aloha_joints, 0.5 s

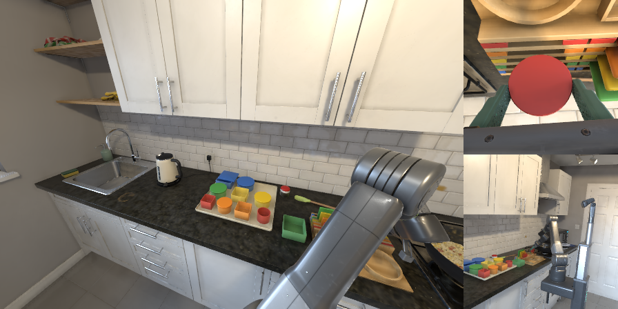R joints 48 46 69 45 43 105, 554 -454 126, 67 -2 -74, 1 100 -1, 77. Torso joints 524. Base. Camera -80 22 691, 88 25 -40, 27 -96 0
[0.834, 0.802, 1.196, 0.789, 0.752, 1.828, 0.70, 0.524, 0.000, 0.000, 0.000]

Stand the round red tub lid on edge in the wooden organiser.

[0.853, 0.822, 1.209, 0.883, 0.702, 1.779, 0.64, 0.524, 0.000, 0.000, 0.000]
